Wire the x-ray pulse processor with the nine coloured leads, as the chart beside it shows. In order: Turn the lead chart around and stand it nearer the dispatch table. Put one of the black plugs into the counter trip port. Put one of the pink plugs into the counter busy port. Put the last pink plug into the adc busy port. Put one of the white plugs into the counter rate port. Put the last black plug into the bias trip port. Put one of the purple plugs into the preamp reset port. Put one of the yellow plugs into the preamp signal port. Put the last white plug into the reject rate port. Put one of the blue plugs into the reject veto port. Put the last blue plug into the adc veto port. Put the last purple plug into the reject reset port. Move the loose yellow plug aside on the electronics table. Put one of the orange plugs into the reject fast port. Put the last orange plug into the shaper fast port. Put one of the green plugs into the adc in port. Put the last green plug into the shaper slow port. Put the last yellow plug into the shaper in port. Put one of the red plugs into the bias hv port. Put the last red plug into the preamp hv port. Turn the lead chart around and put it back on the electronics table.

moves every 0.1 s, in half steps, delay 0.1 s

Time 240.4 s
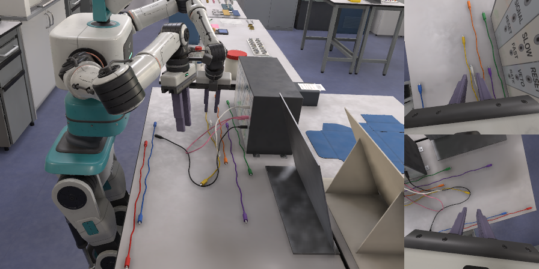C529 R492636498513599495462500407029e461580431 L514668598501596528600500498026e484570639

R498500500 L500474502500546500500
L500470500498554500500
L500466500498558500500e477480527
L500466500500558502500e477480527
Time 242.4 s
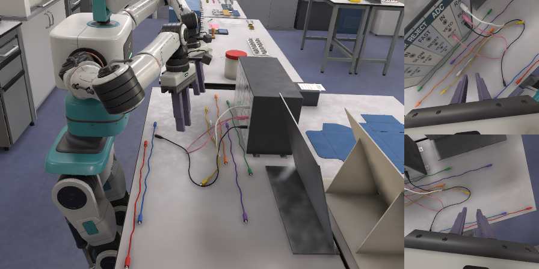C529 R492636498513599495462500407029e461580431 L502647589520597485439500421023e463570669

L473500481502560502500
L473500481502560500500
L473500481500560500500
L471502481500560502500e508508496
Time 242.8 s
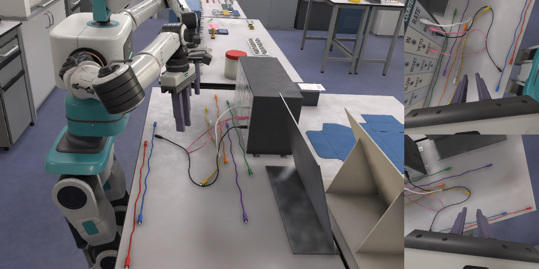C529 R492636498513599495462500407029e461580431 L495647585511597479410500457023e464573670

L473500481500560500500e510502490
L473500481500560500500
L473500481502560500500
L473500481502560500500
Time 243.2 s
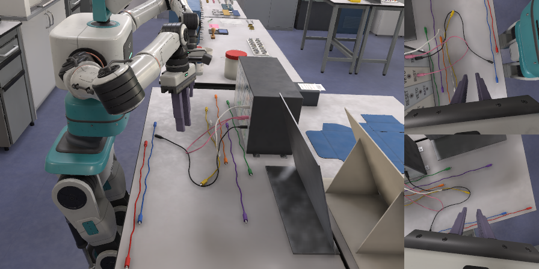C529 R492636498513599495462500407029e461580431 L489647581500597476400500501023e467575669

L473504481500558500500
L475508481500558500500e523506477
L477516485500560500500e525506473
L479522485500560500500
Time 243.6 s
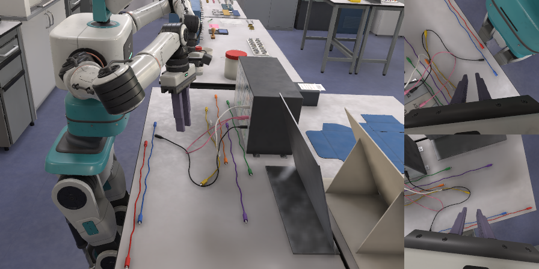C529 R492636498513599495462500407029e461580431 L483648577490597480411500546023e472577664

L481524485500558498500
L481524487500558498500
L481522487500560500500
L481524487500560500500e526512461
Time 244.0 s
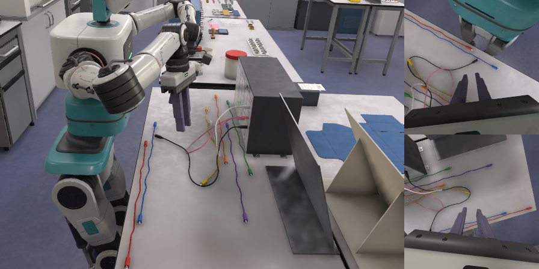C529 R492636498513599495462500407029e461580431 L479654574482598487440500580023e479580657

L481524485500560498500
L479524485500560498500
L481524487500558498500
L481524487500558500500e522512459
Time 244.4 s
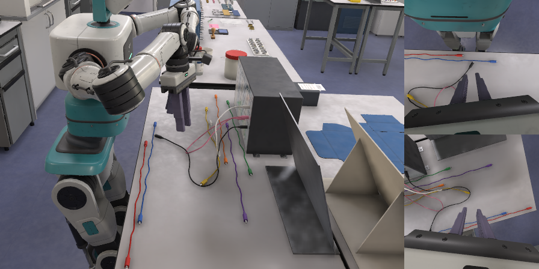C529 R492636498513599495462500407029e461580431 L474659570479598496483500599023e484584649

L481522487500556500500e520512457
L483524487500552498500e518514461
L484530491498536498500e511514472
L488532497500520500500
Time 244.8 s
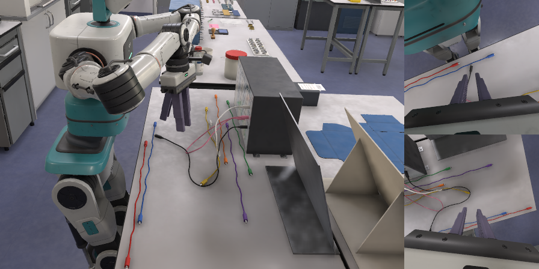C529 R492636498513599495462500407029e461580431 L470664568480598505524500597023e489587639

L494520500500510500500
L498508500
hold
hold
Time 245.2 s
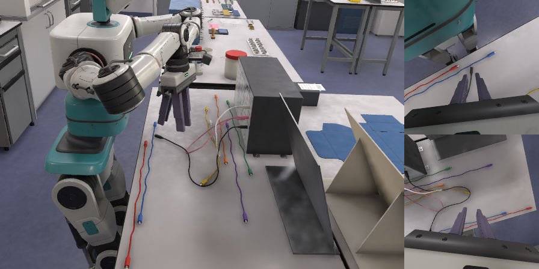C529 R492636498513599495462500407029e461580431 L469668568480598506530500595023e490589637

L496522502500498500500
L490548504500496500500
L486562503
L486564503
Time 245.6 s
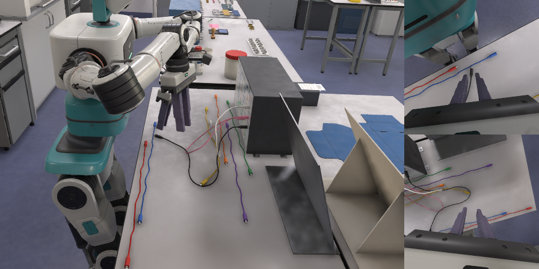C529 R492636498513599495462500407029e461580431 L468675568480598506528500596023e490592637

L490552504
L492536502e502514500
L496518502
hold
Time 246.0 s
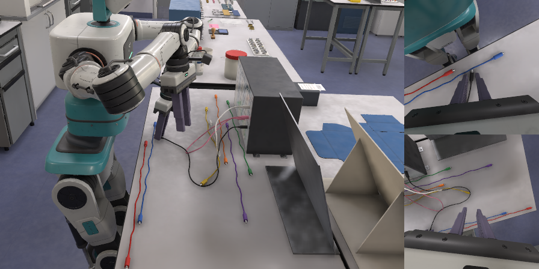C529 R492636498513599495462500407029e461580431 L465685569480598506528500596023e491598636

L500500500500498500500
L500500500500498500477
hold
hold
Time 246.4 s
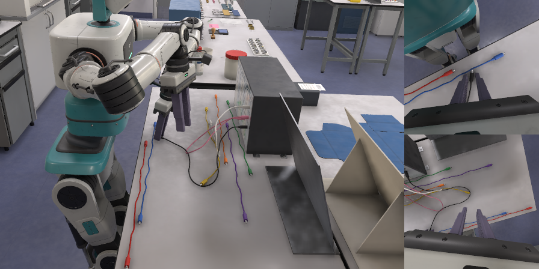C529 R492636498513599495462500407029e461580431 L465685569480598506527500596023e491598636

hold
hold
hold
hold
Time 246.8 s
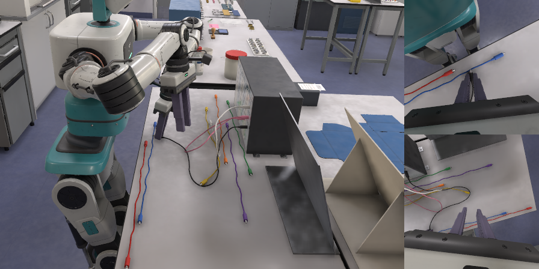C529 R492636498513599495462500407029e461580431 L465685569480598506527500596011e491598636

hold
L508472500500498500500
L516442503500492500500
L521440513500472500500
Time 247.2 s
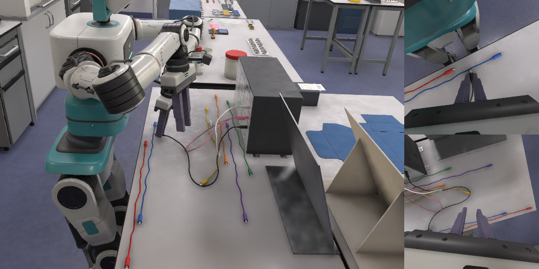C529 R492636498513599495462500407029e461580431 L467681569480598505526500597011e491597637

L525450527500452500500
L529454533500444502500e469470567
L529456535500442502500
L529460535500442500500
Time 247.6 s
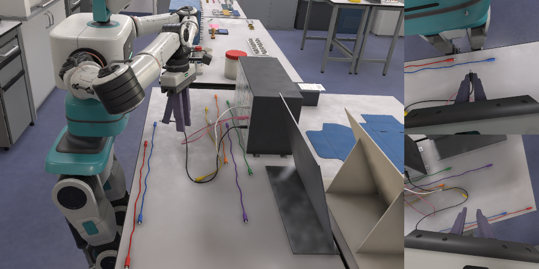C529 R492636498513599495462500407029e460580431 L473670575479598497490501600011e486590648

L530464537502442500500
L534474541502442500500
L538482546500442500500e456492552
L540488548500442500500e454492550
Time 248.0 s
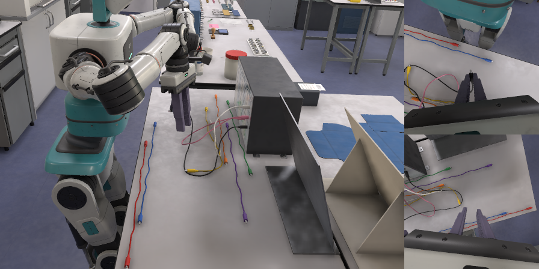C529 R492636498513599495462500407029e460580431 L480663583482598489448500585011e477587662

L542492548502442500500e456496546
L542492548502442500500e456498542
L540492550500442500500
L540492550500442500500
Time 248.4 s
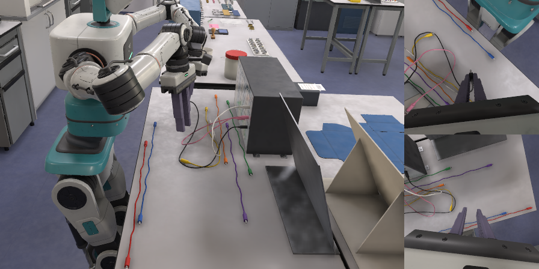C529 R492636498513599495462500407029e460580431 L489661594489598482416500554011e466586673

L542492548502442500500
L542490548502442500500
L542490548502442500500
L540492550500442500500e469494517
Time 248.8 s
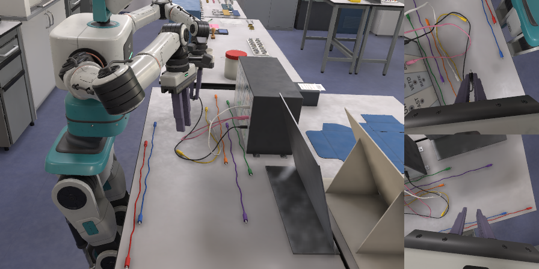C529 R492636498513599495462500407029e460580431 L498658605497598479401500511011e458587680

L540492550500442500500e471494515
L540490548500442498500
L540492548502442498500
L542492548502442500500
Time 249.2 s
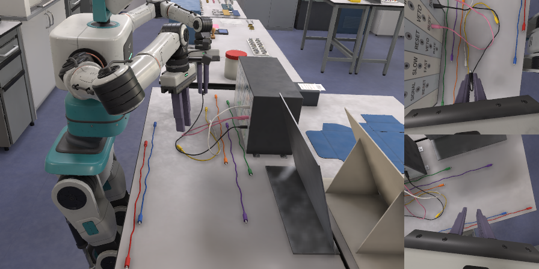C529 R492636498513599495462500407029e461580431 L507657616507598480406500466011e451587684

L542492548500442500500
L542490548500442500500
L540490548500442500500
L540490548502442500500e502492498
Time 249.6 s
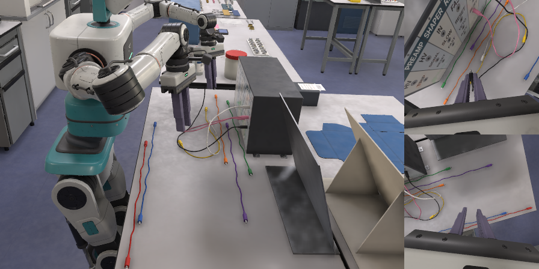C529 R492636498513599495462500407029e461580431 L516655626514598485430499429011e449588685

L540492548502442500500e504488496
L542492548502442498500e508492494
L540492548500442498500e510490492
L540492546500444500500
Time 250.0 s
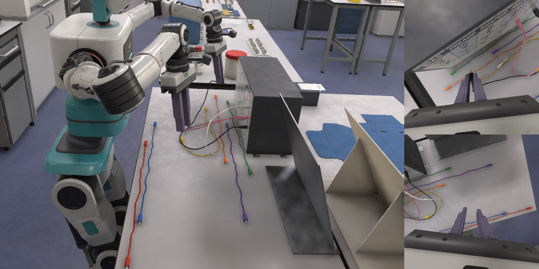C529 R492636498513599495462500407029e461580431 L525653637520598493468500405011e450586684

L538496542500448500500
L537510532500462500500
L531520521502478498500
L520516511502490498500
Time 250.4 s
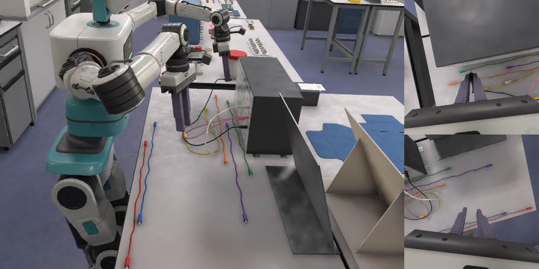C529 R492636498513599495462500407029e461580431 L533654645520598500501500400011e453585682

hold
hold
L498500500500500500500
L500500500
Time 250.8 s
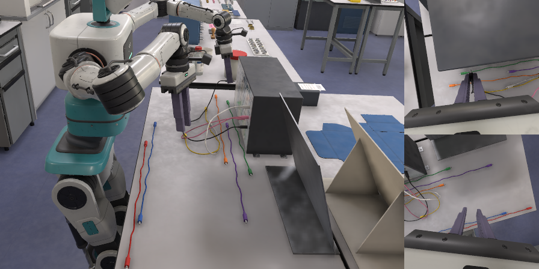C529 R492636498513599495462500407029e461580431 L535655646521598501504500400011e455585681

L506500498
L512498499
L516498501
L518500501
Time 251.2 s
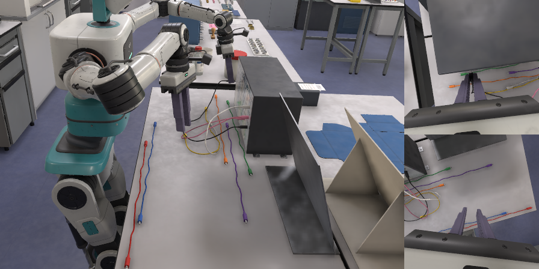C529 R492636498513599495462500407029e461580431 L537655646521598501504500400011e456585680

L522500501
L526500501
L528500501
L526500501
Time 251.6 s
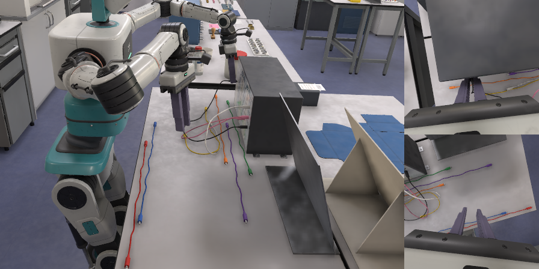C529 R492636498513599495462500407029e461580431 L539655646519598501504500400011e459585678

L514500501
L508500500
L500500500
L496500500
